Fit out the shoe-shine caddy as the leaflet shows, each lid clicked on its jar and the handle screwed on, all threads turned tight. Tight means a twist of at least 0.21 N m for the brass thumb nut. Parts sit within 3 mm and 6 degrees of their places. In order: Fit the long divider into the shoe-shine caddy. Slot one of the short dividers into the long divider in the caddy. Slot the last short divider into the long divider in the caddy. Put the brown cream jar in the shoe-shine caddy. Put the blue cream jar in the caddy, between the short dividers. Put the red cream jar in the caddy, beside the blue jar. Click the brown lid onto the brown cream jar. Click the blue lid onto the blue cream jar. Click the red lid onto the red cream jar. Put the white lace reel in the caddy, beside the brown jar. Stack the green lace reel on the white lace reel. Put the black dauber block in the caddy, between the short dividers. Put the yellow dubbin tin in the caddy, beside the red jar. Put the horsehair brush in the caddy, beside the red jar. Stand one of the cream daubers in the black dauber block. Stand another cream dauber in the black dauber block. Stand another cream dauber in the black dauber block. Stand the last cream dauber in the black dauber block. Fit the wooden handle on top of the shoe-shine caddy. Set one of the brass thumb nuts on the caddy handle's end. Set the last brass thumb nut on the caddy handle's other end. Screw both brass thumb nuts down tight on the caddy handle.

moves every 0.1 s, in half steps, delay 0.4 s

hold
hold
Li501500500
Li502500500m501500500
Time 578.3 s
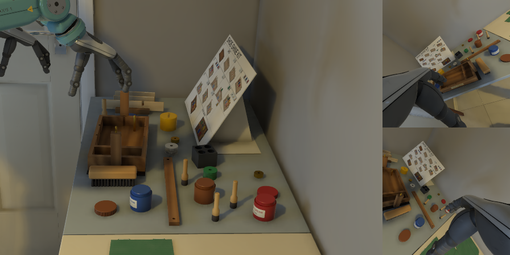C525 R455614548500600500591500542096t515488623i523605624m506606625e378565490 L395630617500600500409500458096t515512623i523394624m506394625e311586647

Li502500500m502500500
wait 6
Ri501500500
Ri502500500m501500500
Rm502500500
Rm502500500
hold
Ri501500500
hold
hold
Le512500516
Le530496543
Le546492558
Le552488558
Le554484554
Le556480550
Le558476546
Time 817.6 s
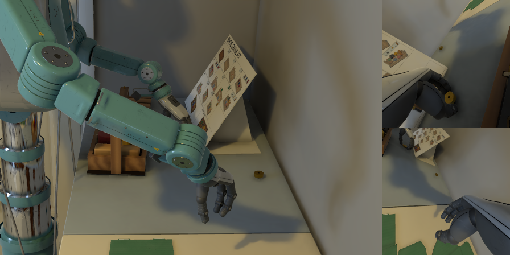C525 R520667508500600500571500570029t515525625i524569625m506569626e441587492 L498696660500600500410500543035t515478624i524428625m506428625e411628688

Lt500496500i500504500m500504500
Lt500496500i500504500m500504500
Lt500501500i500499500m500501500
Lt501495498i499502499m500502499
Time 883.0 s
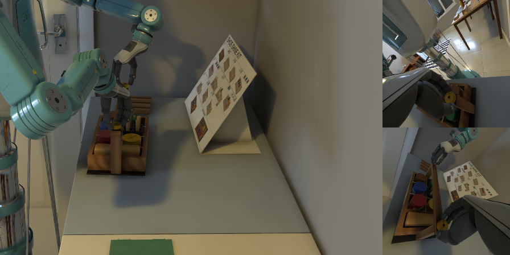C525 R457660604501600499550501586025t514526624i523567625m505565625e431614513 L456660683500600501564499577025t512474624i523434625m506434626e410594714

R501500502500400503500 L500500503500456500500i500501501m500504499
R500500500501398502500 L500500503500456500500
R500498500501398502500 L501500502500454500500i500501500m499504499
R500498503500398500500 L501500502500454497500
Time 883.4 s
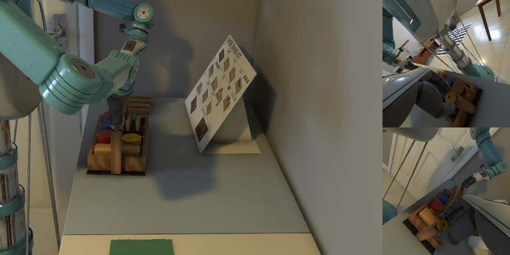C525 R458660604501600499487501599025t514526624i524566625m505566625e446599513 L456660683500600501540499592025t512474624i523433625m507435625e403593717

R500500503500398500500 L500500503500454497500
R500500500499398498500 L500500503500454500500
R500500500499398498500 L500500503500456500500
R501500502499398498500t500501500e493474596 L500500503499456498500
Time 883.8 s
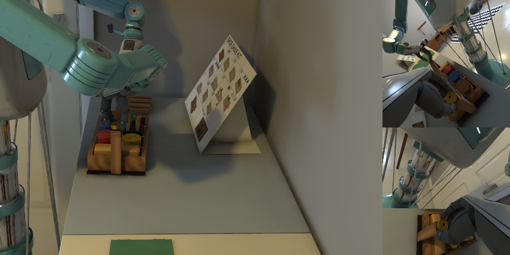C525 R458660604500600500418500557025t514526624i524566625m505566625e453595528 L456660682500600501503499600024t512474624i523434625m506436625e396591721

R501500502499396498500t501500500m500502500 L498500501499454498500
R500500500499400498500t501502500i500499500m501499500e483490566 L497500500500456500500t503499501i500499500m500501500
R500500500499430498500t501505500i500496500m501497500 L497502500500466500500t503496500m501499500
R500502500499466498500t501500500 L497502500500480500500t502496500
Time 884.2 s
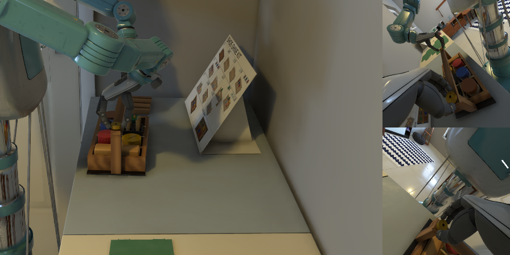C525 R457660604499600501401499486025t514526624i523566625m505565625e454592549 L456660683500600501471499596024t512474624i523433625m506437625e390587724

R502502499499492498500i500501500m500496501 L500500500500496500500t501495500m500499500
R502502499499510498500t500504499i500499499m500500501 L500500500500510500500t501499500i500501500m500501500
R502502499499534498500t501513497i499495498m500497498 L500502500500534500500t501494499i500503500m500504499
R502500499500558500500t502517496i499492498m500495497 L500502500500556500500t501492498i500504499m500505498
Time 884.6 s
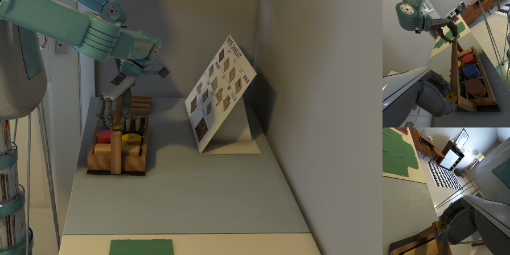C525 R457660604499600500426500432022t515527624i524565625m506564625e451589563 L456660683500600501445499584023t514472624i523432625m506436625e385582727

R500500500500568500500m500494497 L499500498500568500500t501491497i499505498m500505498
R500500500500568500500t503517495i499492498m500492497 L499500498500568500500t500490497i499506498m500506498
R499500498500546500500t504519494i499491497m499491496 L499500498501546502500t500489497
R499500498t504519494i498490497 L497498500501518502500
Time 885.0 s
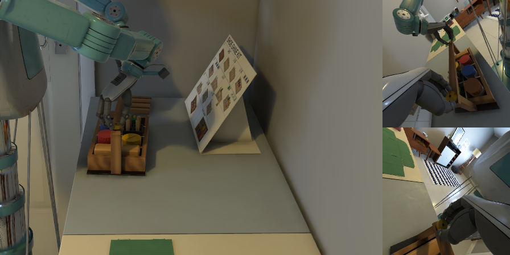C525 R458660604500600500420500439021t514528624i524564625m506564625e451589562 L456660683500600501454499589021t515470624i524433625m506436625e386583726

Lt501487496i499507499m499507498
Lt501485495i499508498m499508497
Lt502483494i499509498m500509496
hold
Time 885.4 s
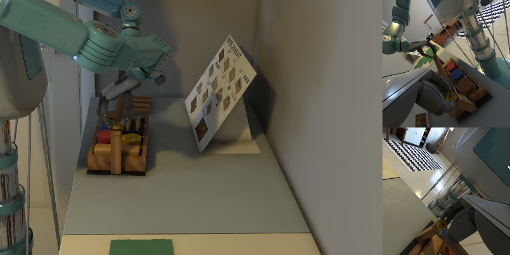C525 R458660604500600500402500480019t513530624i524564625m506563625e452592554 L456660683500600501497499600019t515469624i523434625m506437625e393590722

L498500501500508500500t503476490i499512496m500512494
L497500500500528500500t503473489i498514496m499514494
L497500500501544502500t503472488i498516495m499516493
L497500500501550502500
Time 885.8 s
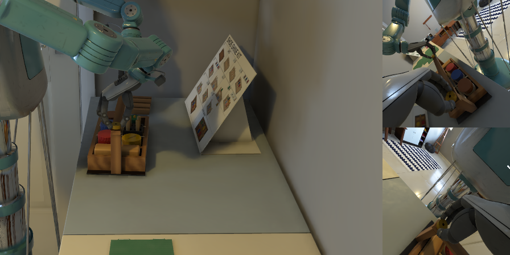C525 R458660604500600500402500480019t514530624i523564625m506563625e452592553 L456660683500600501497499600018t514469624i523434625m506437625e394590722

L498500501501550502500
L498500501500550500500
L497500502500552500500
L497500502503552500500t504475490i498513496m500514494
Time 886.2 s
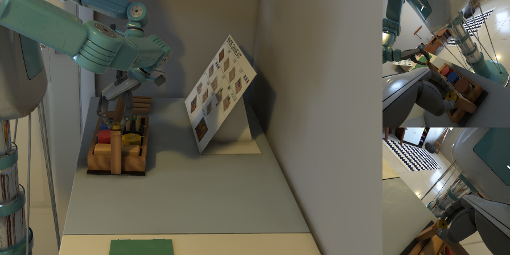C525 R458660604500600500402500480019t514530624i523564625m506563625e452592553 L456660683500600500520500598017t514468623i523434625m506438625e398592720

L497500502503550500500t505472488i498515495m500515493
L497500502501550502500
L498500504501550502500
L498500504503550500500
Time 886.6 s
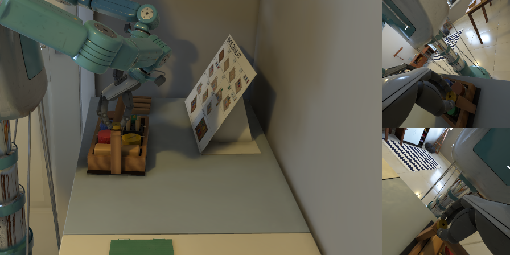C525 R458660604500600500402500480019t514530624i523564625m506563625e452592553 L456660682500600500555500583017t513468623i524435625m506438625e406594716

L496500505503540500500
L496500505502522499500
hold
hold
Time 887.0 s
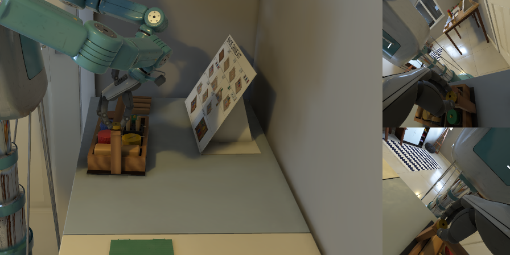C525 R458660604500600500402500480019t514530624i523564625m506563625e452592553 L456660682500600500582500557017t513468623i524435625m506437625e413595711

L498500501500500500500
hold
hold
hold
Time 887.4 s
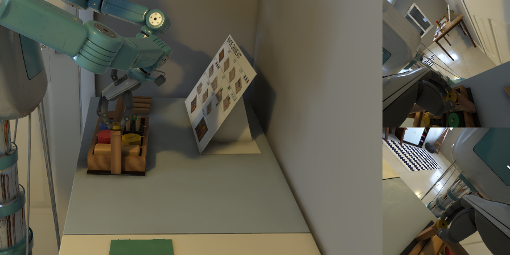C525 R458660604500600500402500480019t514530624i523564625m506563625e452592553 L456660682500600500590500545017t513468623i524435625m506437625e416595710

L500500500500500500500
Lt506472488
hold
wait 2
R500500500500524500500t505528489i498486495m500488494 Lt503485496i499508498m499508497
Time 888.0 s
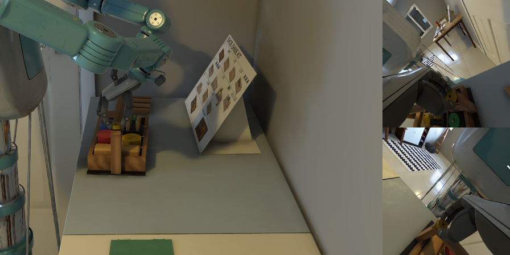C525 R458660604500600500402500480019t514530624i523564625m506563625e452592553 L456660682500600499590500544017t513468623i524435625m506438625e416596709

R500500500500546500500t505530488i498485495m500487494 Lt499500500i500501500m500501500
R499500498502556499500t505530488i498484495m500486494 Lt500501500i500499500m500499500
R499500498500556500500 Lt500501500i500498500m500498500
R499500498500556500500 L500500500t500501500i500498500m500498500
R499500498500556500500 Lt500502500i500498500m500498500
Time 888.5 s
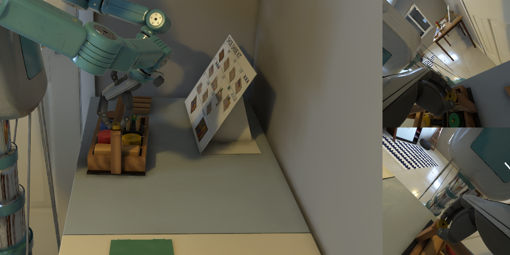C525 R458660605500600499401500487018t514530624i523564625m506563624e453593552 L456660682500600499590500544017t514468624i524435625m506437625e416596709

R499500498500556500500e494510442 Lm500498500
R500500500501556502500t507531487 Li499500500
R500500500501556502500 Lt501502500i500501500m500498500
R500500500502556499500
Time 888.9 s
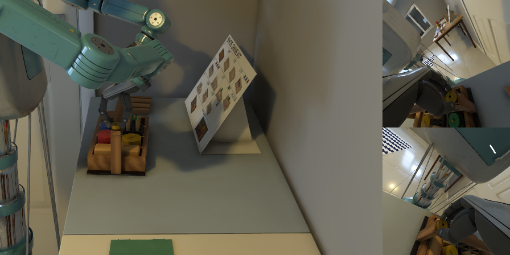C525 R458660604500600500405500532018t513530624i524563625m507563625e452596541 L456660682500600499590500544023t513471624i524432625m506435625e416596709

R498500501502556499500 Lt501501500
R498500501500556500500
R500500500500556500500 Lt501500500
R500500500500554500500t510531488m498485493
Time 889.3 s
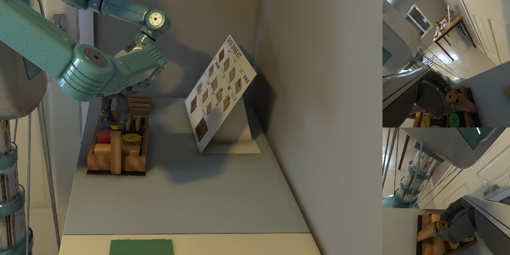C525 R458660604500600500426500567018t513530624i524563625m507563625e450599529 L456660682500600499590500544026t514473624i524432625m506433625e416595709

R500500500500542500500
R500500500500528500500e494500482
R500500500500498500500e501500502
hold
